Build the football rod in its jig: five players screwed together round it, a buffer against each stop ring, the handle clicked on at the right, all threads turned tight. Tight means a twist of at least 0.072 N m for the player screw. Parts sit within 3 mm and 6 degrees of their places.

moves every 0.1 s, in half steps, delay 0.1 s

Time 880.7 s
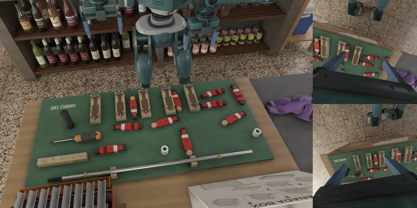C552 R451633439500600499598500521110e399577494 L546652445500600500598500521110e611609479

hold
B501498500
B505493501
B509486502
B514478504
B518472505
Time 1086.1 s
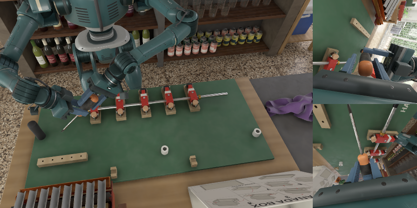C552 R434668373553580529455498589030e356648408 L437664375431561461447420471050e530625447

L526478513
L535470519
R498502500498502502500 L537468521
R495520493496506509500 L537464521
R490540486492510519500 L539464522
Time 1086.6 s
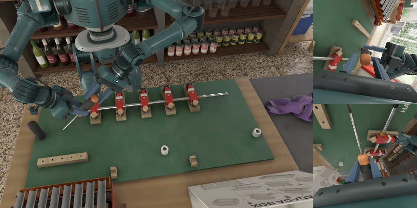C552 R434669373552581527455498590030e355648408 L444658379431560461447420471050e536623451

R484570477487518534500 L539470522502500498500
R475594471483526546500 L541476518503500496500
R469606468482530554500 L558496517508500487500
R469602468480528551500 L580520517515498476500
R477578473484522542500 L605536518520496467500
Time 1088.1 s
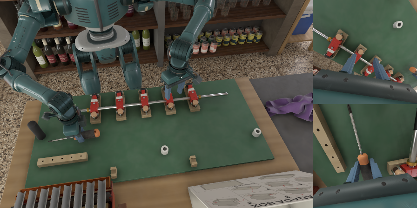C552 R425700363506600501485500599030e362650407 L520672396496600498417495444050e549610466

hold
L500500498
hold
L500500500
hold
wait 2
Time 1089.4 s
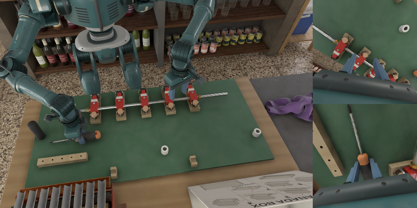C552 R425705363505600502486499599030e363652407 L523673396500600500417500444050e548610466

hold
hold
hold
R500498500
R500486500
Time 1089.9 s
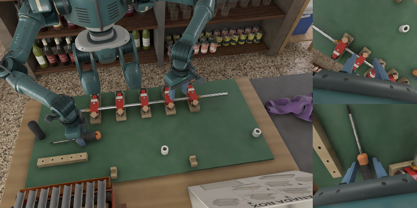C552 R425705363505600501486499599046e362652407 L523673396500600500417500444050e548610466

R500472500
R500454500
R500444500
R500446500
R500462500
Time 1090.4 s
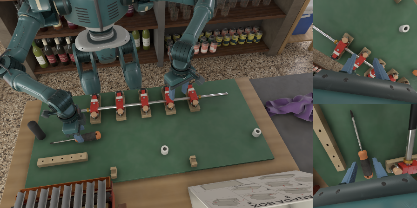C552 R425696363505600501486499599046e362649406 L523673396500600500417500444050e548610466

R500480500
hold
hold
hold
B500502499
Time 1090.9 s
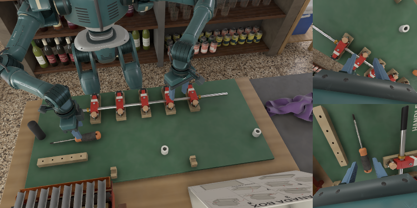C552 R425691363505600502486499599046e362646405 L523673396500600500417500444050e548610466

B500506498
B501512495
B502517492
B502523488
B502528486
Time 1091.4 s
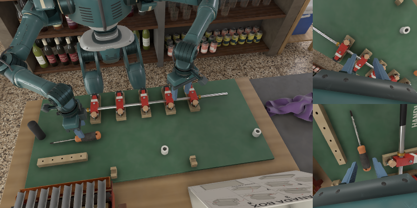C552 R428691365505600501488499599046e365646407 L526673396500600500416500445050e552610465

B502532485
B503535484
B503537483
B504537482
B503536482
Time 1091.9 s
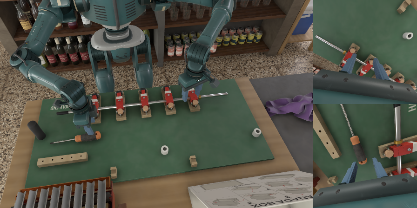C552 R437691369505600501493499600046e376646414 L537673394500600501413501450050e566610462

B503534483
R498500500 B503532485
B503529486
B502525488
B501520490
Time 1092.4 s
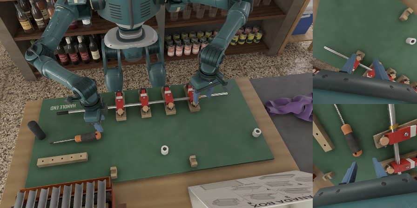C552 R446691372505600501499499600046e388646421 L547673391500600500411500455050e580610457

B501513494
B501507497
hold
hold
hold
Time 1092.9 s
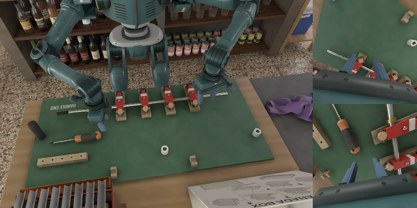C552 R448691372505600501501499600046e392646423 L550673390500600500410500457050e585610455

R513502494493484503497 L520508494490504498494
R531504486487464506497 L544518484480510496500
R555506478478440508500 L574532473467516492500
R573508469471420511500 L596540465457520490500
R582510465467408514500 L609544462449524488500
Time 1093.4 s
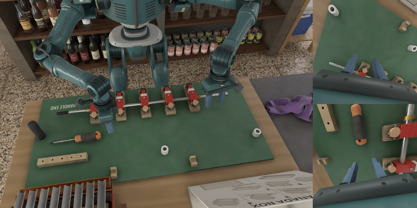C552 R456692369502600491470509595043e396646421 L560678386504599483407498464044e590612460

R586510463465404514500 L616544459447526488500
R588508466465404514500 L614542458445526488500
R590508464465402512500 L614542458445526488500
R590508466461402511500 L611540462447526488500e523532551
R588508466455404510500 L604536465451524491500
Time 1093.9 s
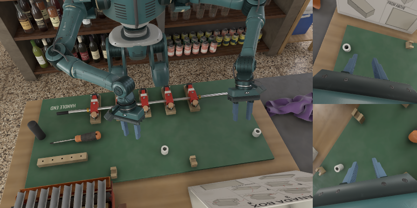C552 R479695359510593464408522532043e409644418 L590689376504579439401497488044e602622478

R586506467450408507500 L581526472461520493500
R586504467447412502500 L559518481471512492500
R583502471445414500500 L533508488483506495500
R578502476447420498500
R560502483456438498500
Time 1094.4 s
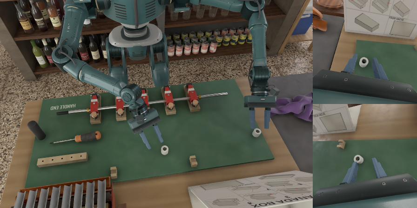C552 R501696351543572446416511448043e413646419 L606694371500560420400501501044e604628482

R541500487468458496500
R522500494484478497500
R507500497494492499500
hold
hold
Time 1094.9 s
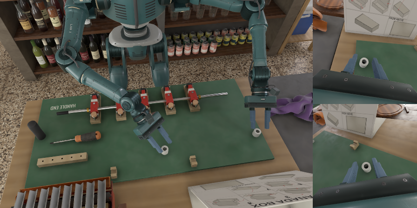C552 R509696348558561446433499426043e416648419 L606694371500560420400501501044e604628482

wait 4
R500500502
hold
hold
hold
R500516500e504500501 L499518496500500502500
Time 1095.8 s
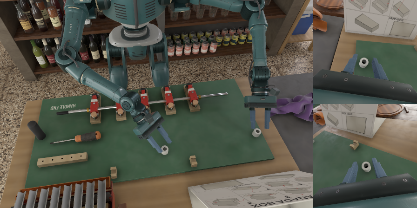C552 R508696349558561446433499426043e415648419 L606694371500561420400501501044e604628482

R502532498500498500500 L498536491
R502540498 L499546494
R500538500500500498460 L500542498500500500460
R500524502500500500460 L500526500500500500460
R502508500500500500461 L502508500500500500460
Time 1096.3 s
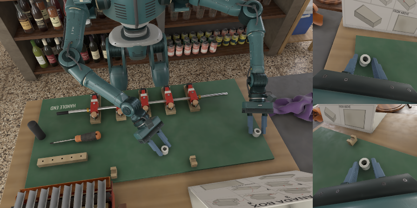C552 R508704349559561447433500426034e417650420 L605703370499561420400500501037e602632478

hold
hold
L500500500
R498496500 L500498500
R498478500 L500482500
R496454501500502498500 L497466506504496503500
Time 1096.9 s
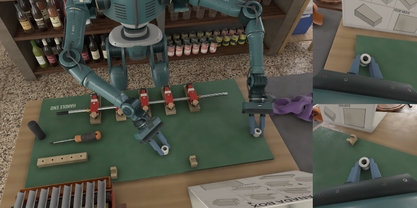C552 R508704349559561447433500426027e418651420 L606703370499560420400500501026e602633478

R476432508509508498500 L494466523515484517500
R450426515522520494500 L490478543527468531500e512462523
R414448524536532491500 L484496562540454546500e510468520
R388478534547544487500e404486514 L480506576548444556500
R371498539554550486500e398490523 L476510583554438561500
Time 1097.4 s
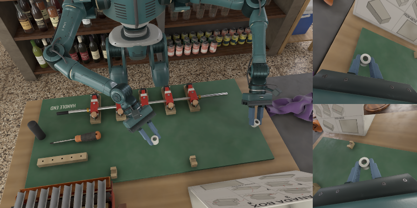C552 R496689352553567449422516440027e405645419 L603698380500576435406478474026e604625482

R370504543556552484500e403490530 L472508584554438561500
R370506543556552484500e405490537 L470508586553438563500
R372506543556550484500e411490542 L470506586553438563500
R372506543556550484500e416486545 L468502583555438563500
R372504543556552484500e421486550 L469500580553440563500
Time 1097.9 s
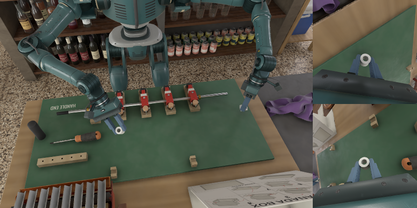C552 R462689364544582463411546495027e380642427 L596700402477593472456464418026e606623487

R372502543556552486500 L467498575552440561500
R371502545556552486500 L470498572548444556500
R373502545556550484500 L477496555539456544500
R371502545556552484500 L485496538527470531500
R372500543556552484500 L492498519513484517500
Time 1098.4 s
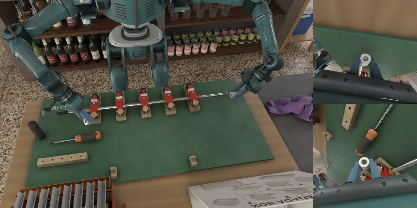C552 R429690375544588485430545556027e361639442 L589699419443582490511495401026e607625492

R374500541556550484500
R376498540556550484500
R380500541554550486500
R391516536547544487500
R409536530539536489500
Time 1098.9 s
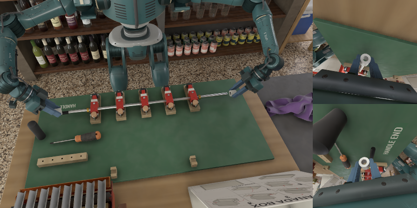C552 R397689386555583504471514595027e351634455 L588699420440579490516499401026e607626493

R444550518526524493500
R474550507513510498500
R495534503
L500500500
hold
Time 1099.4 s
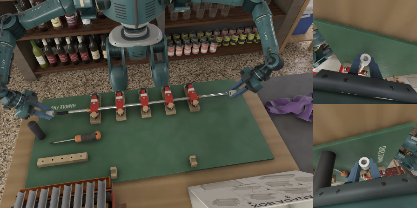C552 R387699390560580509485500599027e350637457 L588699420440579490516499401026e607626493

R500500500
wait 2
R513498498
R523498496
R529498497
R530500502
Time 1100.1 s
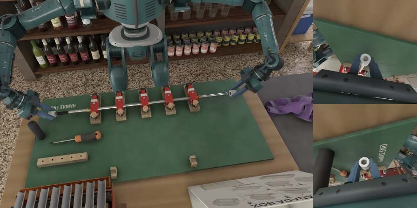C552 R390699389560580509485500599027e351637457 L588699420440579490516499401026e607626493

R544500506
R563500510
R585500512
R595500514e506500489
R593500514
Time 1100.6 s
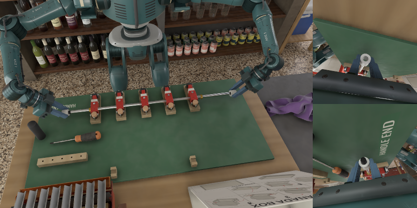C552 R406699392559580509485500599027e351638456 L588699421440579490516499401026e607626493

R587500512
R563500510
R538498505
R518500501
R506500501500500498517
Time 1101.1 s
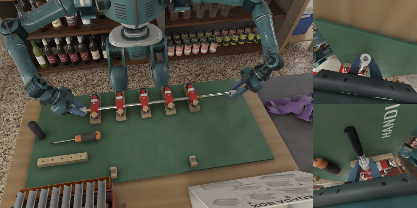C552 R422699394559580509485500599026e353639452 L588699420440579490515499401026e607626493

hold
hold
hold
R498496500
R498478500
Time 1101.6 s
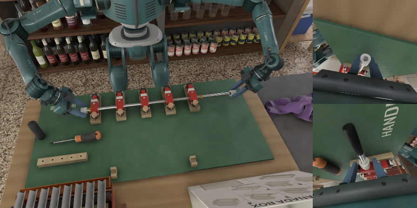C552 R423699394560579509485500599043e354639452 L588699420440579490516499401026e607626493

R500452498498500502500
R498420498496498501500
R491400496489492504500
R468412488466474510500
R448438476438456517505
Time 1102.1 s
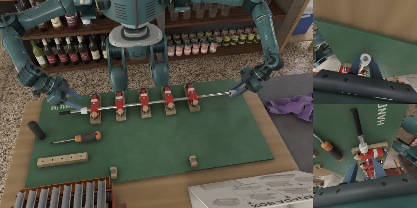C552 R421682393558581506481506598043e352634454 L588699420440579490516499401026e607626493

R433470469423446522500
R429488466416440525500
R429500466414438524500
R433502467416440523500
R439500468420442524500
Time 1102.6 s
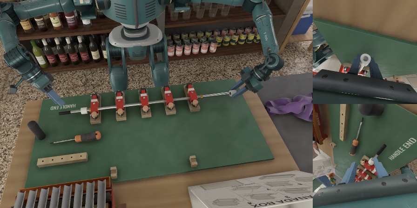C552 R404676385545584472433553552048e345628466 L588699420440579490516499401026e607626493

R444498471423444522500
R450498474431452520500
R455498477442460517500
R463498481448462515500
R465498481448462515500
